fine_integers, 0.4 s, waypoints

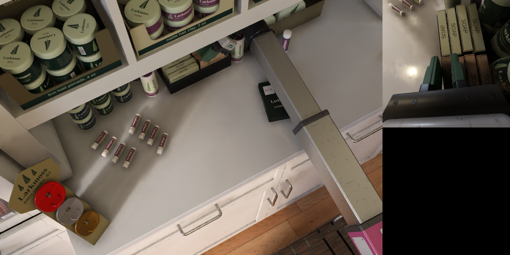R 997 107 1007, 0 79 -62, 100 0 1, 19. Camera 291 435 2041, 43 -15 -89, -46 -88 -8
99740,10729,100727,-16753,-16840,-8239,1877

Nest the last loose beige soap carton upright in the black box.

99712,10745,100364,-16760,-16847,-8225,1461
